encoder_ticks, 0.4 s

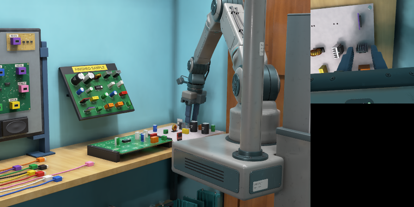R joints 26 48 6 87 0 40 -37, 629 -212 36, 13 4 -99, 25 -97 -1, 35. Torso joints 510. Base. Camera -937 1014 407, 82 -55 -15, -56 -83 0
2349,2594,2121,3033,2050,2500,1626,35,510,0,0,2048

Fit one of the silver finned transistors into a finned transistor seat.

2349,2607,2120,3035,2049,2485,1625,35,510,0,0,2048
